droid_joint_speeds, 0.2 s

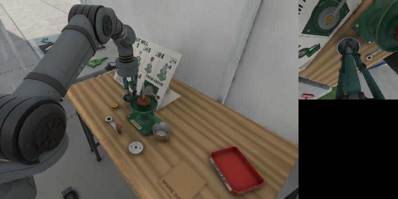R joints 21 -58 64 59 -18 66 20, 598 237 64, 0 0 -100, -2 -100 0, 25. Torso joints 767. Base. Camera 252 -338 573, 49 60 -63, 77 -64 -1

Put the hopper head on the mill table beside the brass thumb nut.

[0.00, 0.00, -0.01, 0.00, 0.00, 0.01, -0.01, 0.72, 0.000, 0.000, 0.000, 0.00]
